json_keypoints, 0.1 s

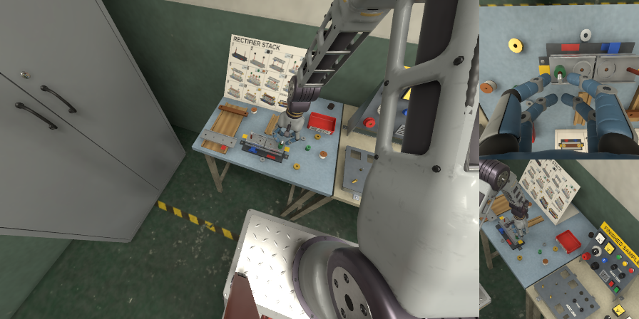R 653 160 919, 1 0 -100, 4 100 0, 24, tips 18 -19 147, 18 20 146, -18 10 143, -18 -10 143. Camera 187 210 1502, 46 15 -88, 31 -95 0
{"arm": {"points": [652.4, 159.8, 1038.8, 652.2, 138.4, 918.7, 654.0, 181.9, 918.9], "thumb": [18.3, -19.5, 146.9], "index": [18.4, 20.1, 146.3], "middle": [-18.4, 10.4, 143.2], "ring": [-18.4, -10.2, 143.2]}}

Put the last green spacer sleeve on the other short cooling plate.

{"arm": {"points": [659.0, 146.1, 1074.8, 660.7, 121.0, 954.7, 658.8, 171.9, 954.9], "thumb": [18.3, -22.5, 147.0], "index": [18.4, 24.0, 146.3], "middle": [-18.4, 20.4, 146.1], "ring": [-18.4, -21.2, 146.2]}}
